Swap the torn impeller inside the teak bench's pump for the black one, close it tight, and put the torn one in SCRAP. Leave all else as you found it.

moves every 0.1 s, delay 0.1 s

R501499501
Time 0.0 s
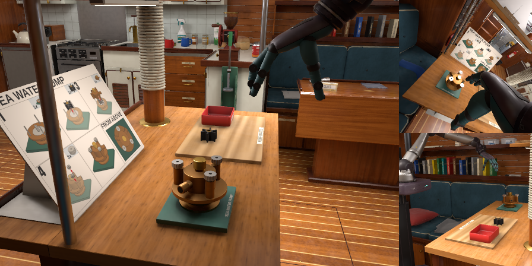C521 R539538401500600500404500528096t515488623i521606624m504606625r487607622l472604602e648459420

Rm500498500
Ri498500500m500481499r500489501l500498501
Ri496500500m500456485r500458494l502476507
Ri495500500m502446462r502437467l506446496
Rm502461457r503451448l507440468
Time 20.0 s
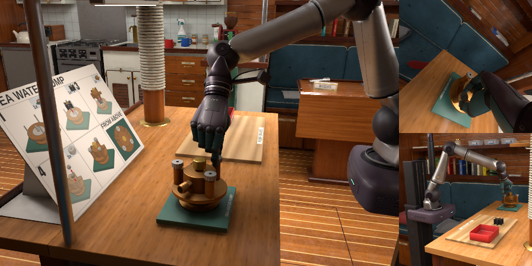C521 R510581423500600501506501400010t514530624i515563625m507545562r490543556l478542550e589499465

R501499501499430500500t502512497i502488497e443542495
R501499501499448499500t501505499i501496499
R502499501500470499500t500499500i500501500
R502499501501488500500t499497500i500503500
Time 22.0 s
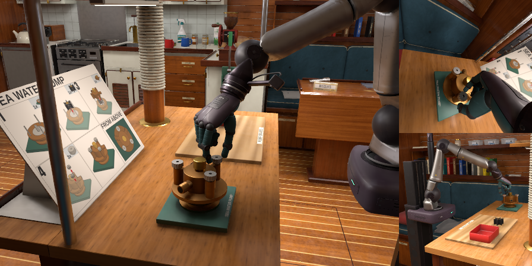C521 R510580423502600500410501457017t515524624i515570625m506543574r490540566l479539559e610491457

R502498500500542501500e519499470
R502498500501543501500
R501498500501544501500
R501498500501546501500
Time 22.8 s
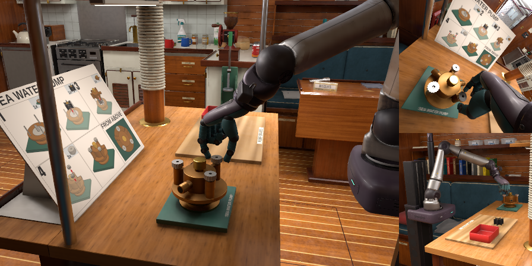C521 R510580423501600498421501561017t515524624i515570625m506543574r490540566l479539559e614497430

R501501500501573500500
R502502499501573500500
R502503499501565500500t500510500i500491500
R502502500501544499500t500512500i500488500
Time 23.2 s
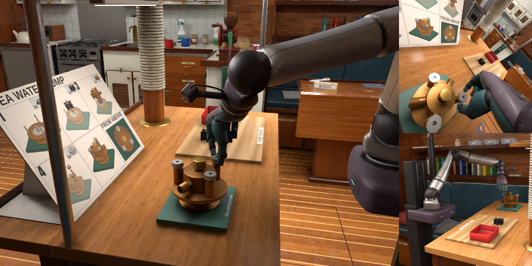C521 R510580423499600499493501600014t515526624i515568626m506543574r490540566l479539559e601511413

R502501500501514499500t500502500i500497500
R502499501500477499500t502505498i501495498m500500499r500500499l500500499
R502499501500449499500t503512496i502490496m500500497r500500497l501500497
R502499501500433500500t502516495i502487495
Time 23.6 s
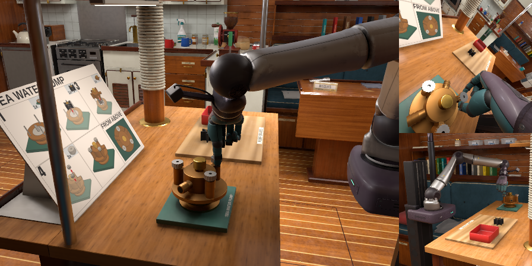C521 R510581423500600499484501599010t515529624i515564625m506543573r490540565l479539558e602510414

R501499501500429501500m500500497r500500497l501501497
R500499501500427501500t500516495i502485495m500500497r500500497
R501499500500430501500m500500497r500500497l500500498
R501499500500437501500m500500497r500500497l500500498
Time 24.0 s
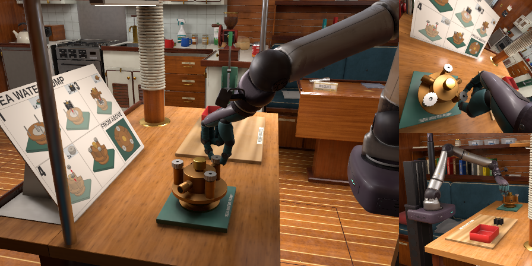C521 R510581423501600500415501553009t515530624i515564625m507544569r490540561l479540555e614496432

R501499500500445501500
R501499500499451501500m500500497r500501497l500501498
R501499500499454501500
R501499501499457501500m500500497l500501498
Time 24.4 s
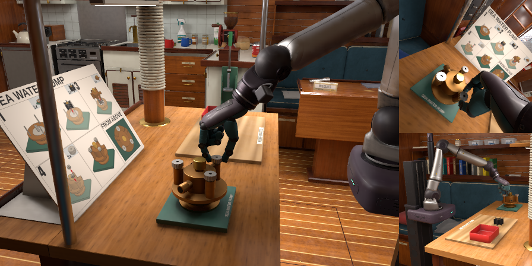C521 R510581423501600500401501488009t514531624i515565625m507544565r490541557l479540552e614491448

R501499501499458501500m500501498r500501499
R501499500499457500500
R501498500499455500500
R501498500499453500500t502514496m500501499r499501499l500501500
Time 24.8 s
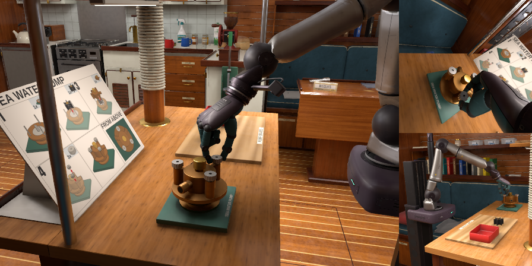C521 R510581423501600501416501446009t514531624i515565625m507545564r490541557l478541551e609491458

R501499500499447500500e465511519
R501499499499438500500
R501499499499431500500
R501499500499428500500
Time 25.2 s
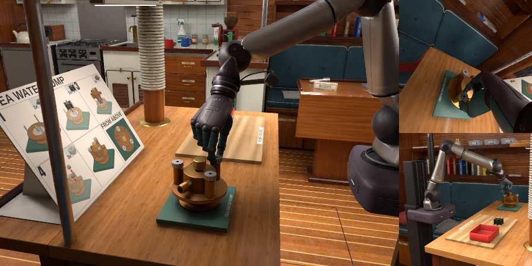C521 R509581423500600501469501405010t514530624i515564625m507545563r490542556l478542551e595496465

R502499500499428500500
R502499500499428499500t502515496i502487496r500501500
R502499501499443499500t501507499i501494499e454536492
R502499501500466499500t500499500i500501500r500499500
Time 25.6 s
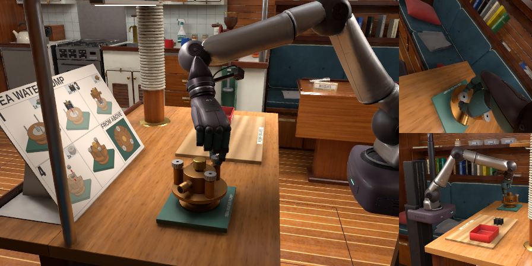C521 R509581423500600499554499416011t514528624i515564625m507545563r490543556l478542551e576509467

R502499501501502500500t500498500i500503500r500499500
R502500501501536500500t500496500i500504500
R501499501500560500500
R501497502500570500500i500501500
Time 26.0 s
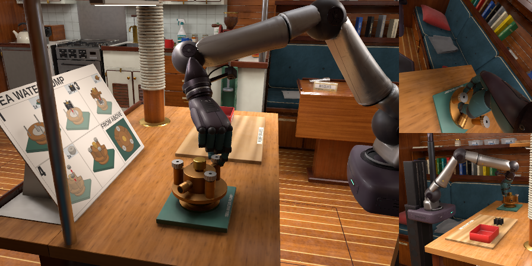C521 R510581423500600500528500404017t514525625i515568625m507545563r490542556l478542551e581505467

R501496502500573500500i500501500m500499504r500499502l501498502
R501496503500573500500i500501500m500498507r500499506l500499503
R501496503500568501500t501499500m500498507l500498506
R501497503500560501500i500501500m500500506
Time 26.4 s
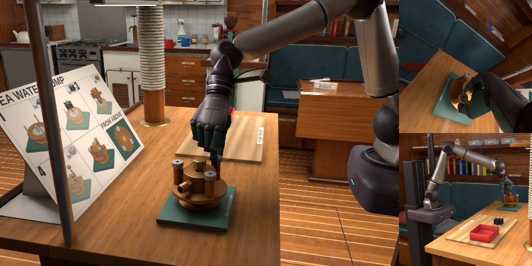C521 R510580423502600500447501415017t514524625i515569625m507543569r490541561l478540555e601494463

R501497502500554502500m500500505r500500502l500500503
R501498501500549501500m500500502r500500502l501500502
R501498500500545501500m499500502r500500502
R500498500500543501500r500500502
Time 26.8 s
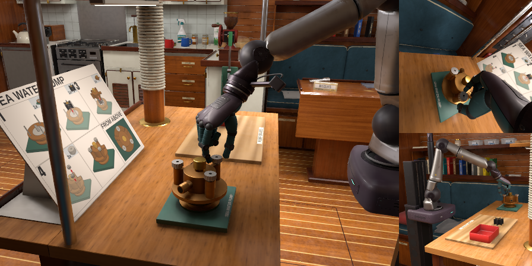C521 R510580423502600500408501460018t515523625i515570625m506543573r490541564l479539559e611491456

R500498501501543501500r500500502l500500501
R500498501501544501500e512504463
R500498501501546502500
R500497500501549502500
